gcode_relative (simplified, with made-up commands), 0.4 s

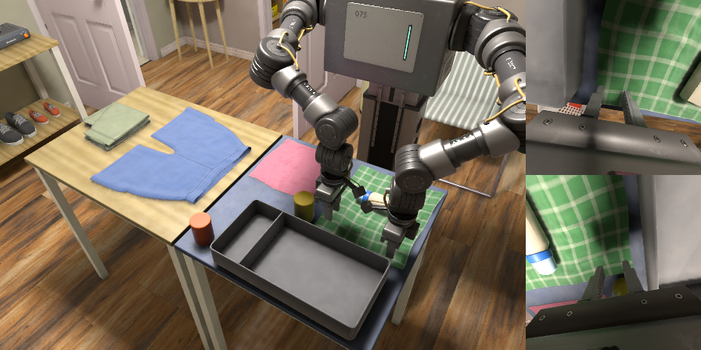R 495 54 66, 0 2 -100, 100 -2 0, 33. L 505 239 36, 0 0 -100, -100 2 0, 33. Camera 1206 373 913, -59 -46 -67, -56 82 -7

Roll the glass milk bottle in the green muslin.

T1 G91 G1 X3.7 Y-2.5 Z-44.8 A-0.4 B-0.1 C-0.1 S32.5
T2 G91 G1 X-0.4 Y-0.6 Z-15.5
